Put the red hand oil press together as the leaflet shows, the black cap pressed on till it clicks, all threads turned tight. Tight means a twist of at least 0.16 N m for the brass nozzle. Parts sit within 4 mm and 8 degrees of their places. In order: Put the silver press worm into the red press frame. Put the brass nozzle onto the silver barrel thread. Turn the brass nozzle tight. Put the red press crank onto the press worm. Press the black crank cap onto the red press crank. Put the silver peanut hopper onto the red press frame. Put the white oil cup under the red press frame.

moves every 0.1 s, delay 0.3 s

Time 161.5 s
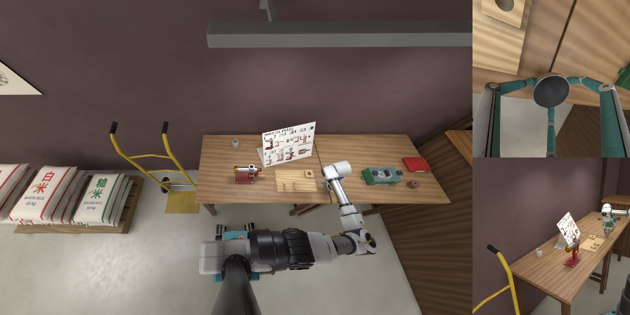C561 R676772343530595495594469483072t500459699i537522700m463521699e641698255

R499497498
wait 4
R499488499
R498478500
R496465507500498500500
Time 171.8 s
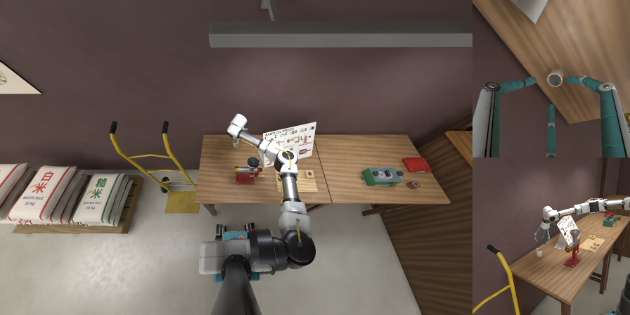C561 R508754437498595531411512455074t500457699i538522699m462522699e566676341

hold
hold
hold
hold
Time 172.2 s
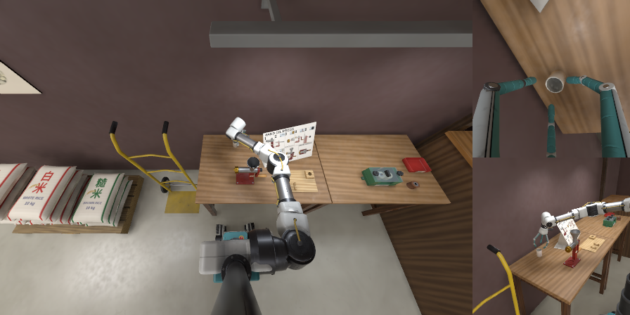C561 R508764440498595531417515447074t500457699i538522699m462522699e558680341

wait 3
R495507500500499499500
R492516502499499499500
R491526503
R493530504
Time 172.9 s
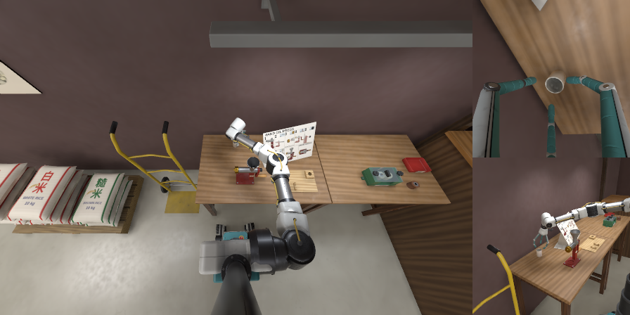C561 R507765440498595531417515446074t500457699i538522699m462522699e558680340

R496528502
R499521501
R500512500
hold
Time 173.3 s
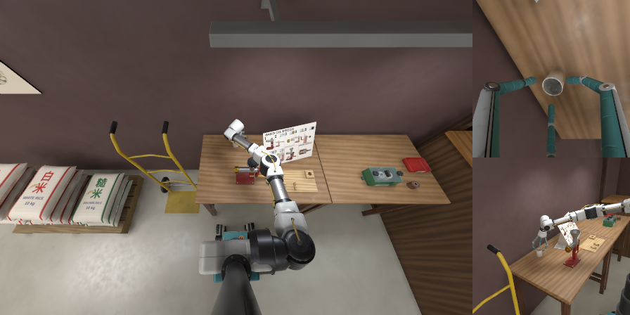C561 R505772442498595530418515445074t500457699i538522699m462522699e548683339

hold
R500498497t500503500i498499500m502499500
Rt500505500i496498500m504497500
hold
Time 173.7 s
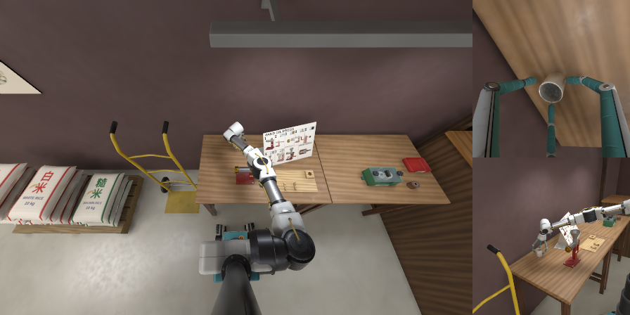C561 R505778443498595530418515445074t500457699i538522699m462522699e539686337

Rt500505500i496497500m504498500
Rt500505500i496497500m504498500
Rt500505500i496497500m504498500
Rt500505500i495498500m504498500
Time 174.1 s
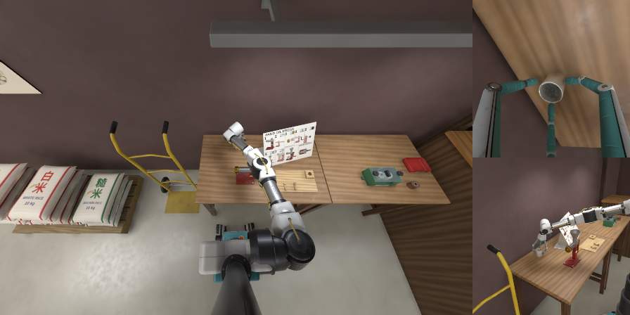C561 R505778443498595530418516445067t500461699i535521699m465520699e539686337

Rt500505500i495498500m504498500
Rt500505500i495498500m504498500
Rt500500501i500499500m504498500
Rt500501500i498498500m502499500
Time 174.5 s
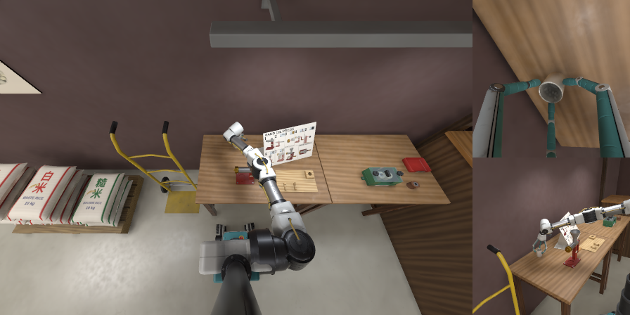C561 R505778443498595530418516445056t500467699i531517700m470518699e539686337

Rt500506498i492495498m507496498
Rt500511497i486493496m511493497
Rt500512497i485491496m513492497
hold
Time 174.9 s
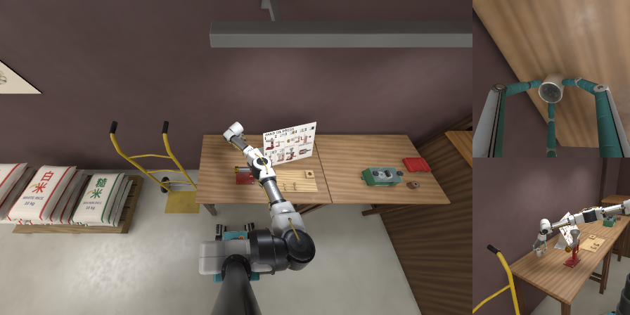C561 R505778443498595530418516445051t500469700i529516700m473516700e539686337

Rm513492497
hold
hold
hold
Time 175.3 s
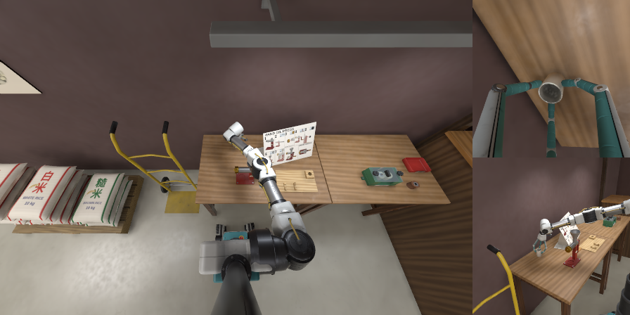C561 R505778443498595530418516445048t500471699i526516699m473516699e539686337

R499489497
R499478497
R499461496500502500500e528481511
R498448493499505500500
R491436486497513499500
R482431476496523500500
R471435464495533501500
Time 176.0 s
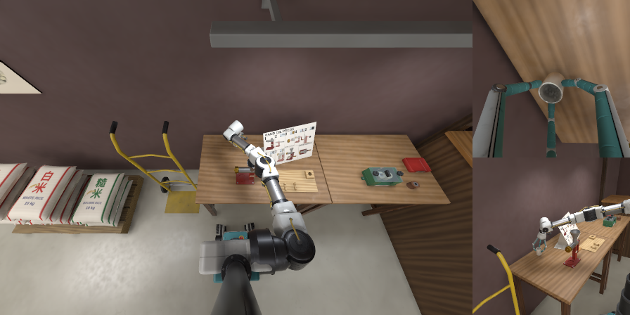C561 R505775443498595530418516446048t500471699i526516699m473516699e545684339

R465444454496541502500
R462460445498545503500e495487502
R462476439499547504500e495497501
R464492434500548504500e495507499
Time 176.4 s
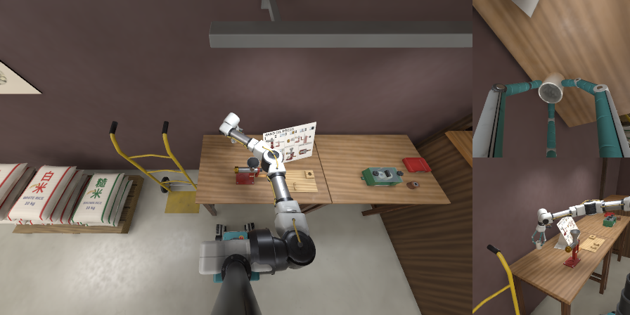C561 R501753437504596527408514464048t500471699i526516699m474516699e551674342

R468504430500548503500e495516496
R473517428501547502500e494524495
R479526426501544501500
R487534427500540499500
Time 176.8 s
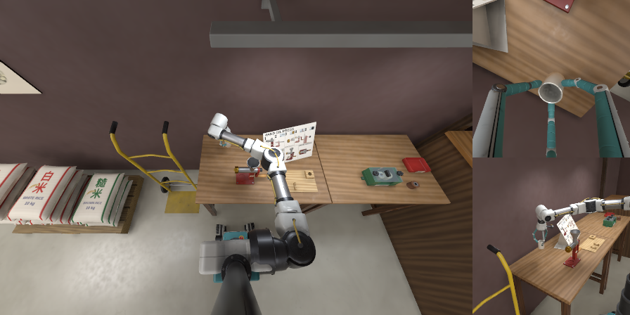C561 R490743418512597521401509514048t500471699i526516699m474516699e550671342

R494539429500536498500e501537489
R501542435499531496500e503526492
R506542441498526495500e506514495
R510538450497520495500e507505498
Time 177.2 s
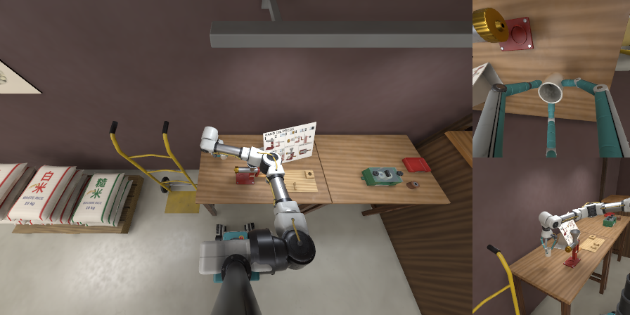C561 R483749397519597515417507556048t500471699i526516699m474516699e550681340

R511532459497515496500e507507498
R511524470498510497500i487490496m513491496e506509497
R508517479498506497500
R505509488499503498500
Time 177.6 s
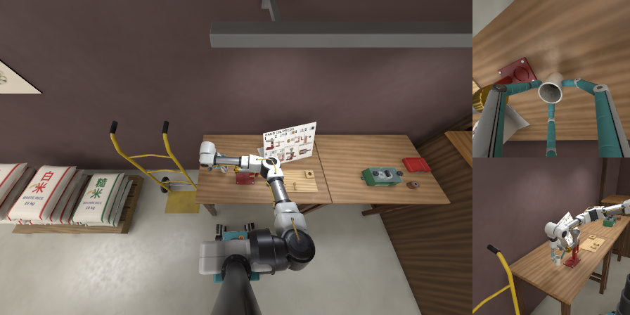C561 R484762375526596506441511580048t500471699i526516699m474516699e552687338

hold
R500501497
hold
hold
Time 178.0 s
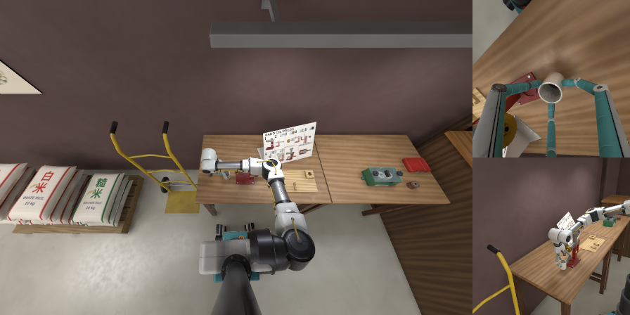C561 R488771365531595501452515586047t500471699i527515699m474515699e553690337

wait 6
R499499499
hold
hold
R507499499500501501500
R517500499500501502500
R528500500500502503500
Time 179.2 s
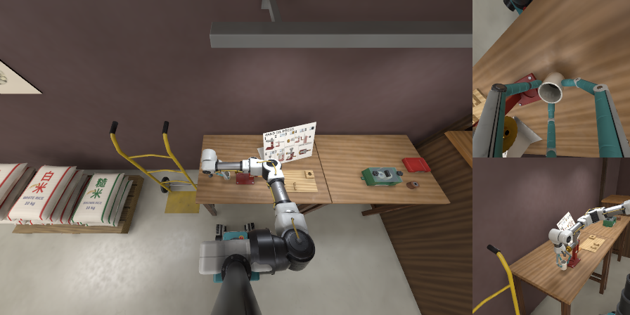C561 R489772365531595500452515586047t500471699i527515699m474515699e553691337

R535500499500502503500
R538499499
R538499499500501502500
R535499499e537496496
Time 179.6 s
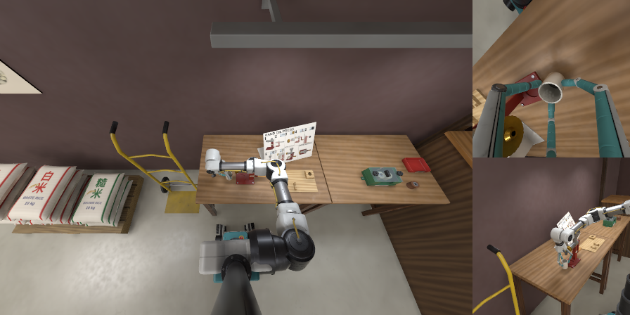C561 R495772365529596500453514587047t500471699i527515699m474515699e559691337

R532499499500500500500
R527498499
R521498499
R517499498
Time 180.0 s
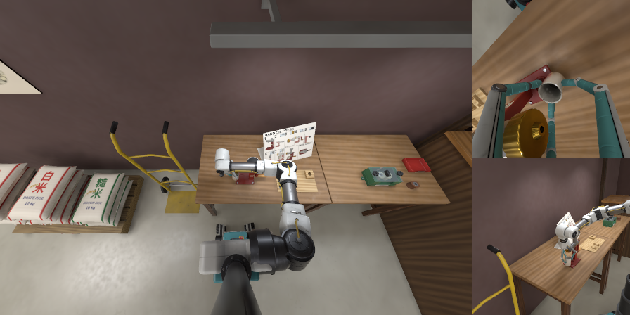C561 R506772365526596500454513588047t500471699i527515699m474515699e572691336

R514499498t500510498i487492497m512490497
R512501499
R509502499
R505504499
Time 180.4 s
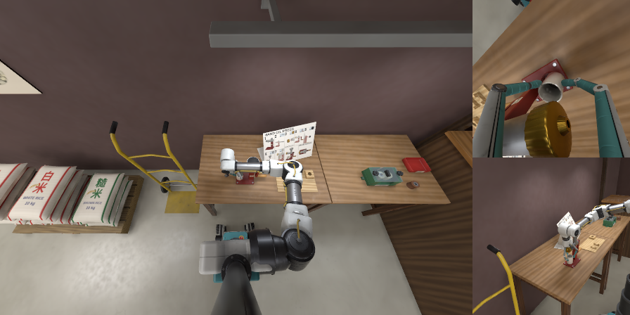C561 R514772365527596500453513587047t500471699i527515699m474515699e579690335

R502506499
R500507499
R499507499
R499504499
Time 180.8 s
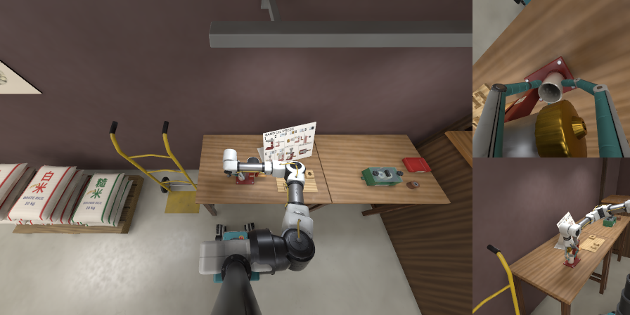C561 R517773365527596500453513587048t500471699i526516699m473515699e582690334

Rm513492496
hold
hold
hold
